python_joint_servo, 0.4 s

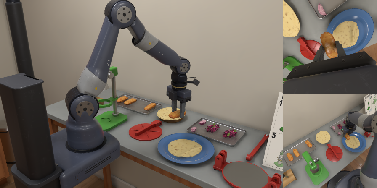R joints 28 32 94 1 54 -15, 431 -198 137, 0 1 -100, -23 -97 -1, 38. Torso joints 587. Base. Camera -540 -811 690, 71 60 -37, 64 -77 -2
arm.servo_j([0.496, 0.567, 1.646, 0.010, 0.934, -0.268])
arm.gripper.move(0.038)
torso.move(0.587)
base.move(0.000, 0.000, 0.000)

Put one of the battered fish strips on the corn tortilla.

arm.servo_j([0.741, 0.673, 1.617, -0.004, 0.857, -0.481])
arm.gripper.move(0.036)
